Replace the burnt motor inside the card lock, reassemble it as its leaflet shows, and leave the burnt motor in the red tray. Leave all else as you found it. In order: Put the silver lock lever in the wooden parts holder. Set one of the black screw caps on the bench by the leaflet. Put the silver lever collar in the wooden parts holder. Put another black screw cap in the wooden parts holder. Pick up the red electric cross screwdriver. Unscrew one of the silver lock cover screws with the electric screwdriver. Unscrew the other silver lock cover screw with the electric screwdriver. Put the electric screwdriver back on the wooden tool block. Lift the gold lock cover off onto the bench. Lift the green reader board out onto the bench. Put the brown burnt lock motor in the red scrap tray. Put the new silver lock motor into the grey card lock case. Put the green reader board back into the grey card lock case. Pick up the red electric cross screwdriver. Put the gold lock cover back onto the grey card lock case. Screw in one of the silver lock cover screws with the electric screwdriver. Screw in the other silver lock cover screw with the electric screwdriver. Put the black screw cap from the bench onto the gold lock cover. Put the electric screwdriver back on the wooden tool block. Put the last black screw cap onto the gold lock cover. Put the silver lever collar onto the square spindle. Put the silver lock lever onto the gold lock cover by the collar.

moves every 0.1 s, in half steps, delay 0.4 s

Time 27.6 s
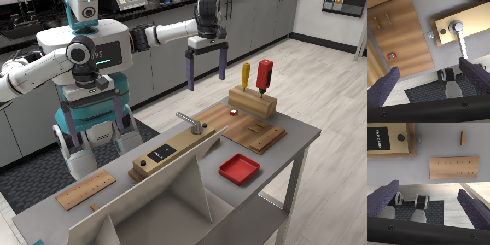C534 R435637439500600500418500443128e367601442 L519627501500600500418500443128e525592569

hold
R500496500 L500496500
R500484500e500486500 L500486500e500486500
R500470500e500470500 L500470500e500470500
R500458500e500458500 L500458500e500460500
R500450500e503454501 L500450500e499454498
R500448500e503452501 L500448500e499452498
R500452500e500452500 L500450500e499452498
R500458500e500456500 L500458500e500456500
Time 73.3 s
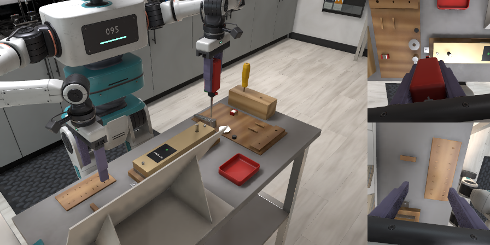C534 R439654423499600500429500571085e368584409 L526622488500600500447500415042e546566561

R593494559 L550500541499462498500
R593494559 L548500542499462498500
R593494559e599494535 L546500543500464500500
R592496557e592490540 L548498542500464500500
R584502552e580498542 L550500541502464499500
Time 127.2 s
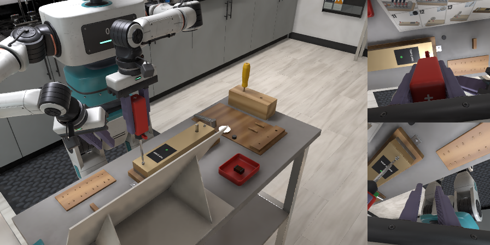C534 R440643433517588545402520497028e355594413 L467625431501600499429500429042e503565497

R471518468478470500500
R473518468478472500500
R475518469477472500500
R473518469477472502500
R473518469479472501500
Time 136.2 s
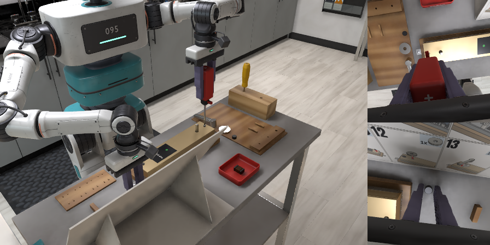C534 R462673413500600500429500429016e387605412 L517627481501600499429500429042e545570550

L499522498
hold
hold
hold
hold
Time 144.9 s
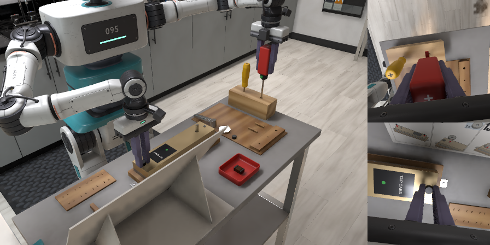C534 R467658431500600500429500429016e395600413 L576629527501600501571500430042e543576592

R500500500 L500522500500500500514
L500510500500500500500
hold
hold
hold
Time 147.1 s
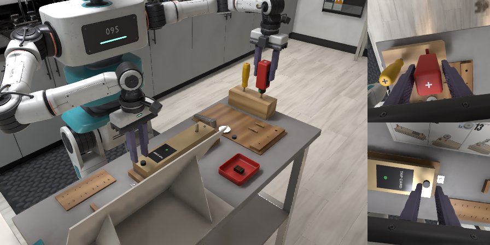C534 R462649430500600500429500429028e391596411 L577629527501600500571500430056e543576592

R426476485 L462488446502524499500
R442482488 L453530432501532502500
R463488493 L456560435501532502500
R482492496 L458576441500532500500
L459580443498532501500
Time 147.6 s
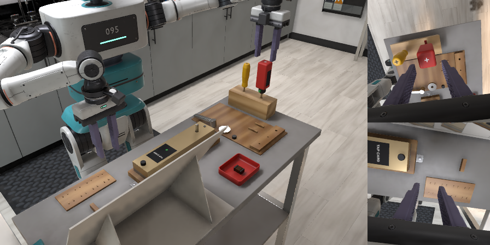C534 R440641426501600500429500429040e368589410 L572613520501600500564500423043e544570585

R498500501 L459578443498532501500
L458578441498532501500
L458578441498532501500
L461578442498532501500e505516451
L459578443500532500500
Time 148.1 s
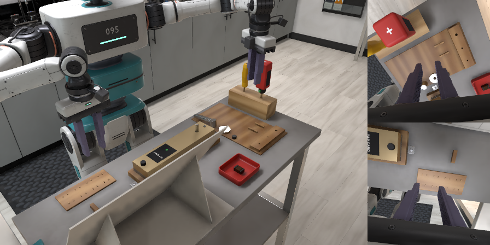C534 R435639425500600500429500429040e362588410 L560632504501600501537500407028e546575576

L459576443500532500500
L462574446498528501500
L470570456498524501500
L481558471498516501500
L491542486
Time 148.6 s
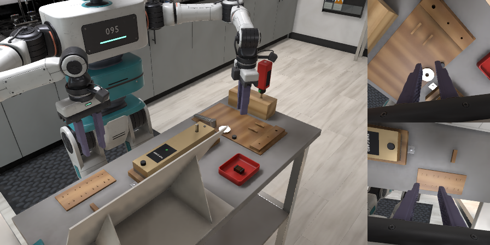C534 R435639425500600500429500429040e363588410 L549653488500600501507501400028e548581562

L497524497498502501500
hold
hold
hold
hold
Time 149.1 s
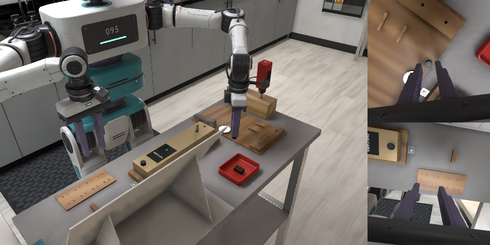C534 R435639425500600500429500429040e363588410 L544667481500600500495500400028e547587555

hold
L502508499
L502518499
L502522499499500498500
L503520501
L501512502
hold
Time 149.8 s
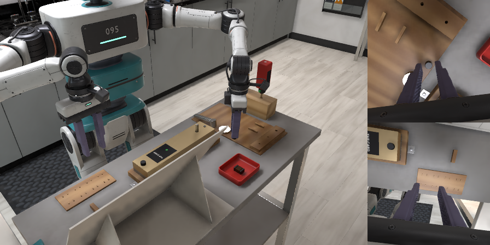C534 R435639425500600500429500429040e363588410 L544669481500600500495500400028e547588555

hold
L500500500500500500472
hold
hold
hold
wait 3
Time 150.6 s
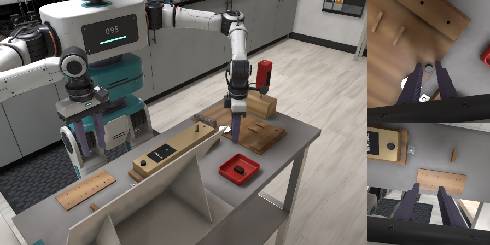C534 R435639425500600500429500429040e363588410 L545672481500600500495500400028e547589555

hold
L499490498
L497476499
L485460499
L468448501
L447440501
L432442500
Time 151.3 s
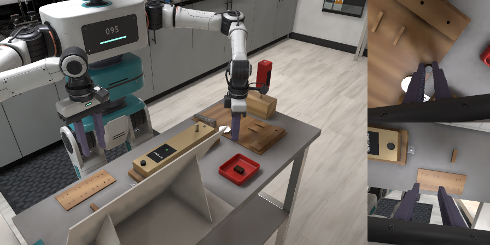C534 R435639425500600500429500429040e363588410 L544670481500600500495500400016e547588555

L420452498
Re500502500 L416466498e497478475
L427486500
L447504501
L470516501
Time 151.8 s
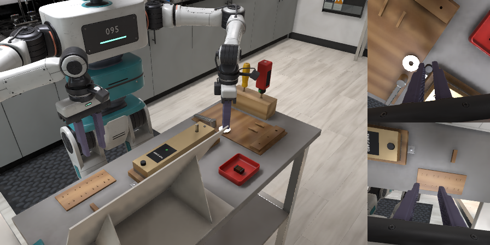C534 R435639425500600500429500429040e363588410 L532656481501600499495499400016e547582554

L489520500
L497514499
hold
hold
hold
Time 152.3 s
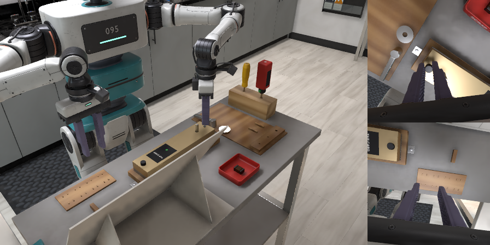C534 R435639425500600500429500429040e363588410 L517655481501600500495500400016e546581550

L503504501
L503508501
L501512502
L500514500
L500514500
L500516500
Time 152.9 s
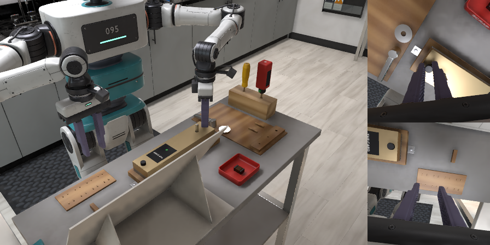C534 R435639425500600500429500429040e363588410 L517657481500600500495500400016e546582550

L500516500
hold
L500512500
L500508500
L500504500
